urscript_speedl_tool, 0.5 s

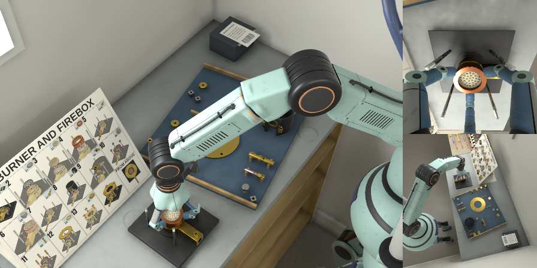R -79 1166 669, 0 100 2, 38 1 -93, 54, tips 0 -35 140, 30 17 138, -30 18 138. Base. Camera 1229, 0 78 62, 100 0 0

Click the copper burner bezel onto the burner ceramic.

speedl(in_tool([-0.001, 0.000, 0.009, 0.00, 0.00, 0.00]), a=5)
rq_move(185)
set_thumb([0.000, 0.000, 0.000])
set_index([0.000, 0.003, 0.002])
set_middle([0.000, 0.000, 0.000])
set_base([0.000, 0.000, 0.000])
